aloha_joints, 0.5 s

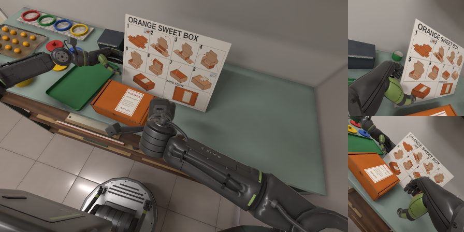R joints 122 59 -112 139 61 -63 75, 415 -155 1014, 15 4 -99, 96 25 15, 52, tips 15 13 125, 21 81 125, 4 80 125, -12 81 122, -28 83 109. L joints 72 41 -78 77 115 -25 30, 636 83 964, -2 -88 -47, -100 2 0, 64, tips 15 -7 124, 21 -87 126, 4 -86 125, -13 -87 122, -28 -89 109. Torso joints 381. Base. Camera 184 -249 1510, 46 7 -89, 28 -96 6
[1.255, 0.716, -1.358, 1.336, 2.006, -0.432, 0.532, 0.67, 0.015, -0.007, 0.124, 0.021, -0.087, 0.126, 0.004, -0.086, 0.125, -0.013, -0.087, 0.122, -0.028, -0.089, 0.109, 2.126, 1.027, -1.957, 2.421, 1.056, -1.108, 1.308, 0.54, 0.015, 0.013, 0.125, 0.021, 0.081, 0.125, 0.004, 0.080, 0.125, -0.012, 0.081, 0.122, -0.028, 0.083, 0.109, 0.381, 0.000, 0.000, 0.000]

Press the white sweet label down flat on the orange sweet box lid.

[1.265, 0.779, -1.401, 1.448, 1.953, -0.383, 0.619, 0.67, 0.014, -0.007, 0.125, 0.021, -0.086, 0.126, 0.004, -0.086, 0.125, -0.013, -0.086, 0.122, -0.028, -0.089, 0.110, 2.126, 1.027, -1.957, 2.421, 1.056, -1.108, 1.309, 0.55, 0.015, 0.013, 0.125, 0.021, 0.081, 0.125, 0.004, 0.080, 0.125, -0.012, 0.081, 0.121, -0.028, 0.083, 0.109, 0.382, 0.000, 0.000, 0.000]
